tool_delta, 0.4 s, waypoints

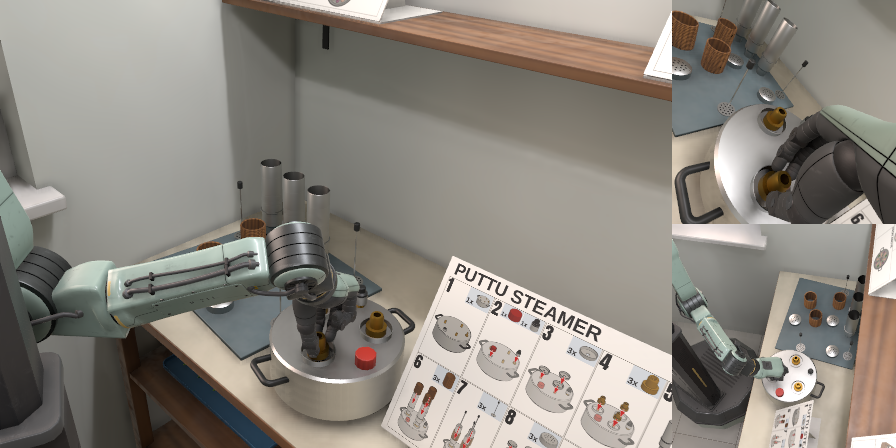R -7 616 721, 1 100 -1, 36 0 93, 24, tips 19 35 148, 31 77 150, 8 78 150, -13 48 79. Base. Camera 752, 2 49 87, 100 -3 0

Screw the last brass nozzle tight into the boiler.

R499500500500501436500t499500500i500500500m500500500r500500499 B500500500
